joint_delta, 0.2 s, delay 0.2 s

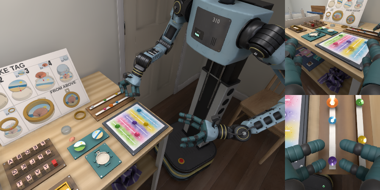R joints 0 22 -29 114 7 -67 111, 479 -125 851, 59 16 -79, 26 -97 0, 20, tips 19 -18 109, 19 18 109, -19 18 109, -19 -18 109. L joints -47 36 7 116 -24 29 139, 382 241 925, 82 -57 -7, -57 -82 -2, 112, tips 19 66 131, 19 -66 131, -19 -66 131, -19 66 131. Torso joints 758. Base. Camera 762 541 1500, -38 -64 -66, -88 48 4

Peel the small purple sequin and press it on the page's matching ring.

R499498499496497503501498t500502500i500498500m500497500r500502500 B500500500
